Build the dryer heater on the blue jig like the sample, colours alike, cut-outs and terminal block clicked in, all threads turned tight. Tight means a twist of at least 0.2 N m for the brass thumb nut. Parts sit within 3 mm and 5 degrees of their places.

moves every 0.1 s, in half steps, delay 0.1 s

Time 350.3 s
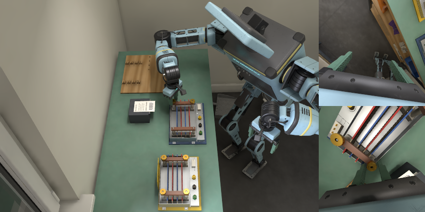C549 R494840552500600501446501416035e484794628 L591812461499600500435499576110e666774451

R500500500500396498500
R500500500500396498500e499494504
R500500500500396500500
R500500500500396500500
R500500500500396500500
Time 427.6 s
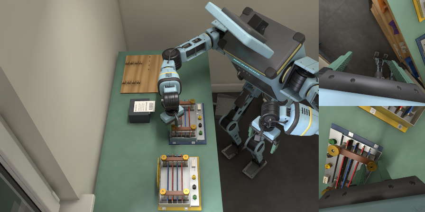C549 R493840509501600501425501434035e495791585 L591812461499600500435499576110e666774451

R500500500500390498500
R500500500500390500500e499494504
R500500500500394500500
R500500500500418500500
R500500500500450500465
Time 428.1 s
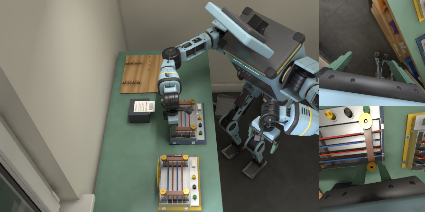C549 R493841509501600501507501400035e495790585 L591812461499600500435499576110e666774451

R500500500500490500500
R500500498498526500500
R500500500500562500500
R500500500500590500500e500498500
R500498498500602500500
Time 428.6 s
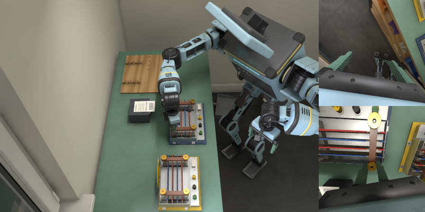C549 R493841509501600501516501401026e495791585 L591812461499600500435499576110e666774451

R500498498500604500500
R500498498500604502500e500500502
R500498498500604502500
R500498498500604500500
R500498498500604500500e500500500
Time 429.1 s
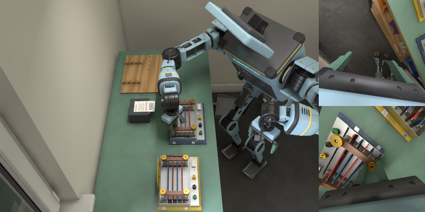C549 R493841509501600501428501431026e495791585 L591812461499600500435499576110e666774451

R500498498500604502500
R500496498500604500500
R500496498500604500500
R500496498500602502500e501498498
R500496498500602502500
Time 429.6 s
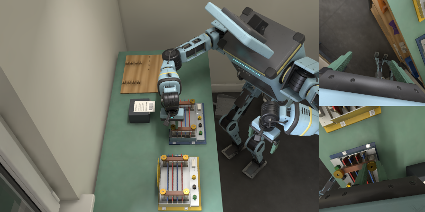C549 R493841509502600501402501520026e495793585 L591812461499600500435499576110e666774451

R500496498500604502500
R500496498500604502500e501500498
R500496498500604502500
R500496498500604502500
R500494498500604502500e500498502
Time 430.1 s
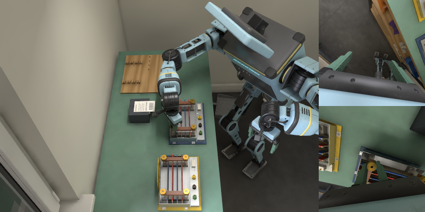C549 R493841509502600501460500592026e496793584 L591812461499600500435499576110e666774451

R500494498500604502500
R500494498500604502500
R500494498500606502500
R500494498500610502500e501498498
R500494498500612502500
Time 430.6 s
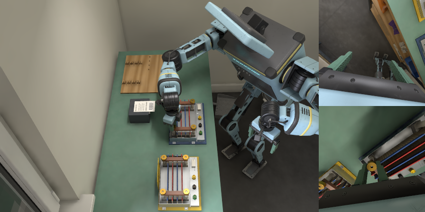C549 R493841509502600500554499584026e496795584 L591812461499600500435499576110e666774451

R500494498500604500500
R500494498500566500500
hold
R500494498500504500500
hold
